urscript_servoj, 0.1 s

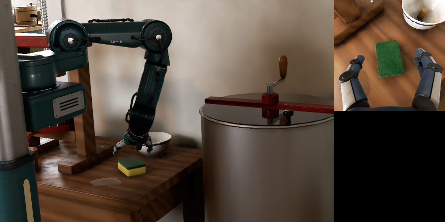R joints 5 36 85 115 108 52 -116, 461 -14 78, 50 55 -67, 74 -67 1, 95, tips 0 -55 122, 10 54 123, -10 54 123. Torso joints 710. Camera -934 -996 626, 83 50 -24, 51 -86 -5
servoj([0.0844, 0.6273, 1.4793, 2.0024, 1.8900, 0.8991, -2.0199])
rq_move(26)
set_thumb([0.000, -0.055, 0.122])
set_index([0.010, 0.054, 0.123])
set_middle([-0.010, 0.054, 0.123])
set_torso([0.710])

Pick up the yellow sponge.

servoj([0.0884, 0.6314, 1.4853, 2.0036, 1.8873, 0.8961, -2.0277])
